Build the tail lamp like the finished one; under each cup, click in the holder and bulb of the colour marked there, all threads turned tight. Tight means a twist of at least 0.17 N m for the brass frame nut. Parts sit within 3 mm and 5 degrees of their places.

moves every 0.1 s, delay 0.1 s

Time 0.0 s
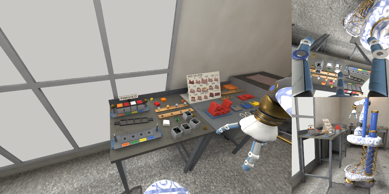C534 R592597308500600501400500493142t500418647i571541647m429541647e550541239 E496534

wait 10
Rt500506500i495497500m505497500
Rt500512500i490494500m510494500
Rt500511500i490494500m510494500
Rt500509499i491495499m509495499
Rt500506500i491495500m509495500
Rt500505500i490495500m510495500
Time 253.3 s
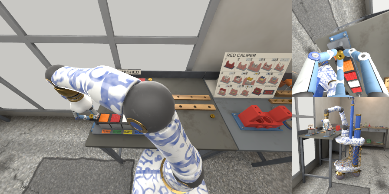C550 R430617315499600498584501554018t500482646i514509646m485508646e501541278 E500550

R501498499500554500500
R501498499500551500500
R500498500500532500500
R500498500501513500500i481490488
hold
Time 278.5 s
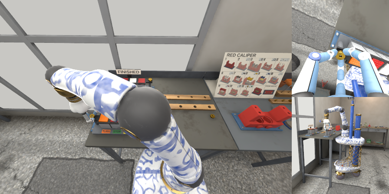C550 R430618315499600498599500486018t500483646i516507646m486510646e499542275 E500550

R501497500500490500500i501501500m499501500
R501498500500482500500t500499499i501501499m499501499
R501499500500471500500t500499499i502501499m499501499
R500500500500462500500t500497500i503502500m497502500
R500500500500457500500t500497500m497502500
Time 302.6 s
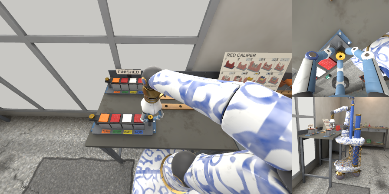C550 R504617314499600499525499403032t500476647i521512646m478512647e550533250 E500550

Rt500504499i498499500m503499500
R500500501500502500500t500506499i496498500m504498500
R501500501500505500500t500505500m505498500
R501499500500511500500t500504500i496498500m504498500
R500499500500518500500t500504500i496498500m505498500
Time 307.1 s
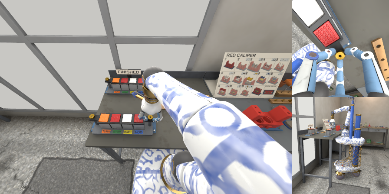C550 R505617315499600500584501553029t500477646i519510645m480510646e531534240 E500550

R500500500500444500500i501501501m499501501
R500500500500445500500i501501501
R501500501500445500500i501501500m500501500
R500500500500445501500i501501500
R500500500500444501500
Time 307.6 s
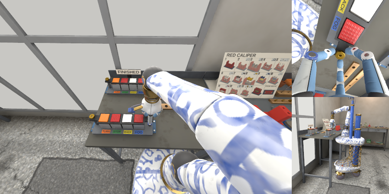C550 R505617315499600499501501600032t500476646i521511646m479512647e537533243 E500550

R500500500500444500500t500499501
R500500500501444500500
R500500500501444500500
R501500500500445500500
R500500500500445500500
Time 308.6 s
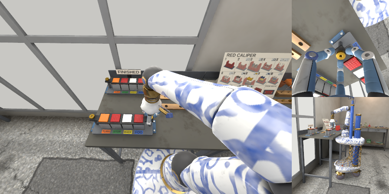C550 R505617315499600499409499459033t500475647i521512646m479512647e545533247 E500550

R500500500500444500500
R500500500500445500500
R500500500500445501500
R500500500500444501500
R500500500501448500500
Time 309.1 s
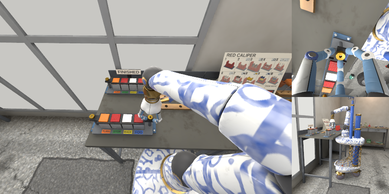C550 R505617315499600499486499401033t500475647i521512646m479512647e548533249 E500550

R500500500501467500500
R500499500500487500500
hold
R500500500
Rt500504500i498499500m502499500
R500500500500502500500t500506500i496498500m504498500
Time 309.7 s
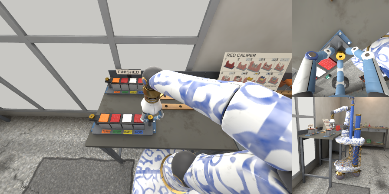C550 R505617315499600499525500403033t500475647i521512646m479512647e550533250 E500550

R500500500500505500500t500506500i496498500
R500500500500511500500t500506500i496498500m504498500
R500500500500519500500t500505500i496498500m504497500
R500500500500533500500t500501499i496498500m504497500
R501500500500547500500t500505498i496498498m505497498
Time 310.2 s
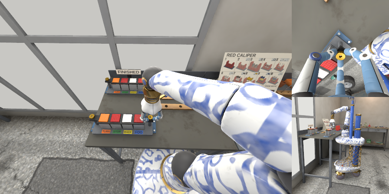C550 R505617315499600499510500400022t500482648i517510647m483510647e549533250 E500550

R500500500500554500500t500511494i488493493m513492492
R500500500499555500500t500518491i480489488m520488487
R500500500499555499500t500518490i479489487m521487486
R500499500500556499500t500517491m520487487
R500499500500556500500
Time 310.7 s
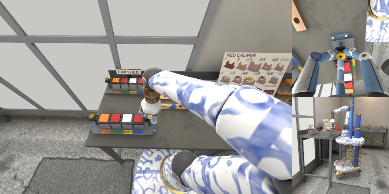C550 R505617315499600499427499432018t500484646i516508646m485510646e546533248 E500550

R500499500500555500500m519487488
R500499500500556500500
R500499500500556500500
R500499500500556500500
R500499501499556500500
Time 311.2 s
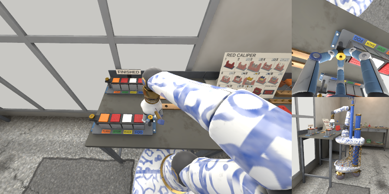C550 R505617314499600500403499525018t500484646i516508646m485510646e542533246 E500550

R500499501500555500500
R500499501500555500500
R500499501500556500500
R500499501500556500500
R500499501500556500500
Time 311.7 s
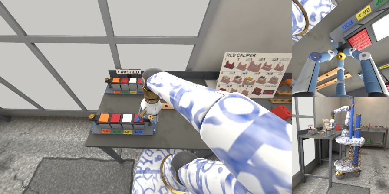C550 R505618314499600499469500595018t500484646i516508646m485509646e539533244 E500550

R501499501500556500500
R501499501500555500500
R501499501500555500500
R501499501500555500500
R501499501500556500500
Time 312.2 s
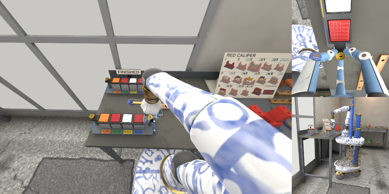C550 R505618314499600499563501578018t500483646i516508646m485509646e534533242 E500550

R501499501500556500500
R501498500500556499500
R501498500500556499500e482504493
R501499500500552500500
R501499500500534500500i479491488m519487488
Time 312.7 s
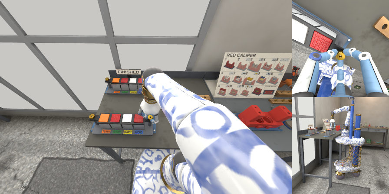C550 R504618314499600499599501489018t500483646i515508646m485509646e527535239 E500550

hold
R501498500500502500500
hold
Rt500513494i485492492m515491491
R501498500500498500500t500505498i495497497m506497497
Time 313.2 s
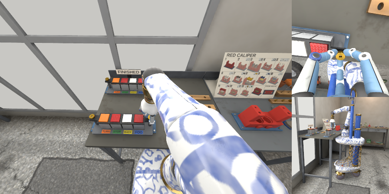C550 R504618315499600499592501460018t500483646i515509646m484508646e524535238 E500550

R501498500500495500500t500499500i501500500m500501500
R501498499500489500500t500499500i501501500m499501500
R501499499500481500500t500499500i502501500m499501500
R500500500500467500500t500499500i502501500m498501500
R500500500500453500500t500496499i504502500m496502500
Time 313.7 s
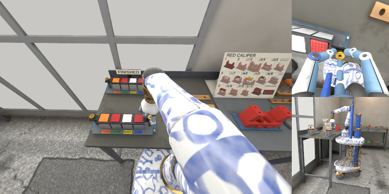C550 R505617314499600499598501480023t500480647i517510646m482509647e527535239 E500550

R500500500500446500500t500495499i504502500m497502500
R500500500500444500500m498502500
R500500501500444500500t500498500
R500499500501445501500
R500500500500445501500m500501500
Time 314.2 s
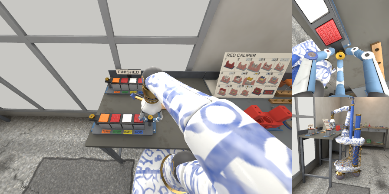C550 R505617314500600499578501562032t500475646i521512646m479511647e532534241 E500550

R500500500500444500500
R500500501500444500500i500500501
R500500500500445500500
R501500500500445500500
R501500500500445500500
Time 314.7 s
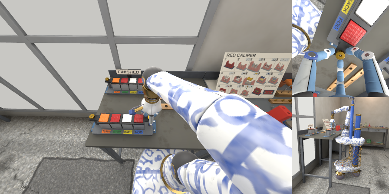C550 R505617315499600499481500598033t500475646i521512647m479512647e538533244 E500550

R500500500500444501500
R500500500500444500500
R500500500501444500500
R500499500500445500500
R500499500500445500500
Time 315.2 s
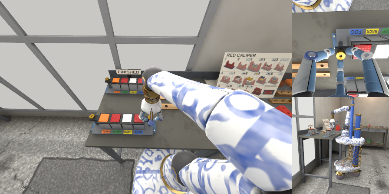C550 R505617314499600500411499545033t500475646i521512647m479512647e542533245 E500550

R500500500500445500500
R500500500500444501500
R500500500500445500500
R500500500501444500500
R500500500501445500500
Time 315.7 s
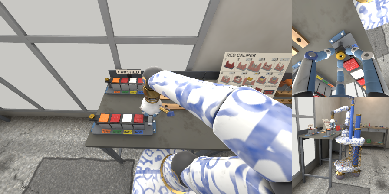C550 R505617314499600499413499450033t500475646i521512647m479512647e545533248 E500550

R500500500500444500500
R500500500500445500500
R500500500500444501500
R500499500500448501500
R500500500500467500500
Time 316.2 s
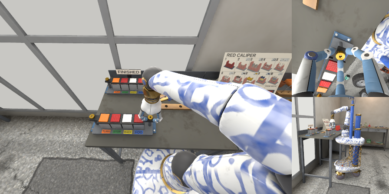C550 R505617314499600499496499400033t500475646i521512647m479512647e549533250 E500550

R500500500501487500500
hold
R500499500500500500500
hold
hold
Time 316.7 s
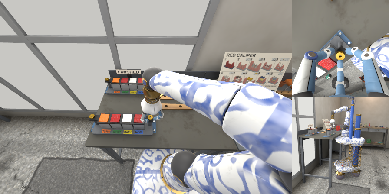C550 R505617314499600500525500403033t500475646i521512647m479512647e550533250 E500550

R501501500500502500500t500502500i497498500m503498500
R500501500500505500500t500508500i495497500m504497500
R500500500500511500500i495497500m504497500
R500500500500519500500t500505500i495497500m505497500
R500500500500533500500t500502500i498499499m503499500
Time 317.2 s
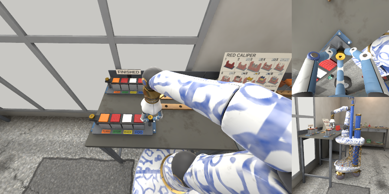C550 R505617314499600499518500402023t500481647i517510647m482510647e550533250 E500550

R500500500500547500500t500506497i491495495m508495495
R500500500499554500500t500513494i483491490m516490490
R500500500499555500500t500517491i478488486m521486486
R500499500500556499500i479489487m519487487
R500499500500556499500m519487488
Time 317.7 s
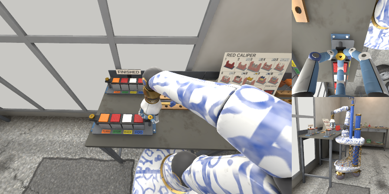C550 R505618314499600499442499419019t500483646i515508646m485510646e547533248 E500550

R500499500500555500500
R500499501500556500500
R500499501500556500500
R500499501499556500500
R500499501500556500500
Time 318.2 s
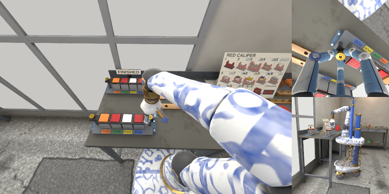C550 R505618314499600500400499505018t500483646i515508646m485509646e543533246 E500550

R501499501500556500500
R501498500500555500500
R501499501500555500500
R500499501500555500500
R501498501500556500500i478490488m517487489
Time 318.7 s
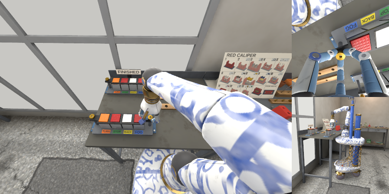C550 R505618314499600500451500587018t500483646i516508646m485509646e539533244 E500550

R501498501500556500500
R501499500500556500500
R501499500500556500500
R501498500500555500500
R501498500500555500500
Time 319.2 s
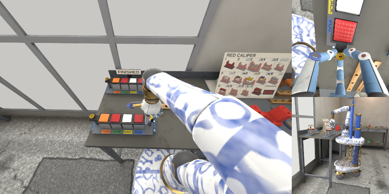C550 R505618314499600500547501588018t500483646i515508646m485508646e535533242 E500550

R501499500500556500500
R501499500499556500500
R501498500499556500500
R501498500500555500500
R501498499500552499500i481490488m519488488
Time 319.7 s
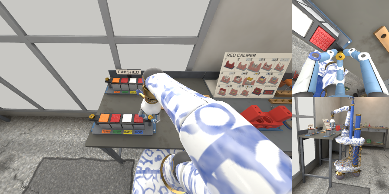C550 R505618315499600499600501509018t500483646i514508646m484508646e529534240 E500550

R501499499500533499500
R500499499500513500500
hold
hold
R500498499500498500500t500513494i486491492m515491492
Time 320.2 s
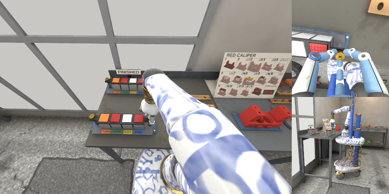C550 R505618315499600500591501460018t500483646i514508646m484507646e525535238 E500550

R501497500500495500500t500504498i495497498m505497498
R500497500500489500500t500499500i501500500m499500500
R500498500500481500500t500499500i501501500m499501500
R500498500500466500500t500499499i501501499m499501499
R500499500500453500500t500498499i502501499m499501499
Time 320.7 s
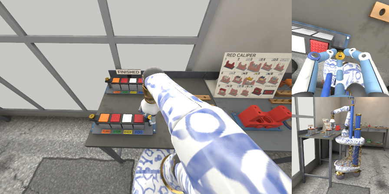C550 R505617315499600500597501474022t500481647i516510647m482508647e526535239 E500550

R500500500500446500500t500496500i505502500m497503500
R501500500500445500500t500496500i505502500m497503500
R500500500500444500500t500497501
R500500500500444501500m499502500
R500500500500445501500
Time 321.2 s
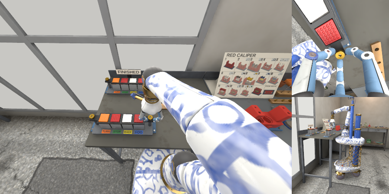C550 R505617315499600499579501562031t500476646i520512646m479511646e533534241 E500550

R500500500500445500500
R500500500501445500500
R500500500500444500500
R501500500500444500500
R500500500500445500500
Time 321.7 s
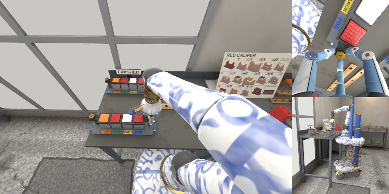C550 R505617314499600500490500600033t500475647i521512646m479512646e538533243 E500550

R500500500500445500500
R500500500500445500500
R500500500500444500500
R500500500500444500500
R500500500500444500500
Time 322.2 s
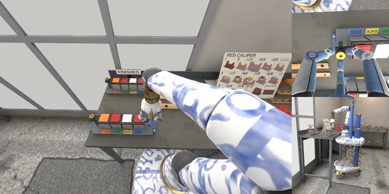C550 R505617314499600499411500546033t500475647i521512646m479512646e542533246 E500550

R500500500500444501500
R500499500500445501500
R500499500501445500500
R500500500501444500500
R500500500500445500500
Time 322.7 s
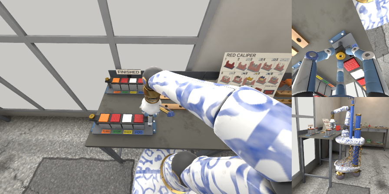C550 R505617314499600499414499450033t500475647i521512646m479512646e546533247 E500550

R500500500500444500500
R500500500500444500500
R500500500500444501500
R500500500500448501500
R500500500501467500500
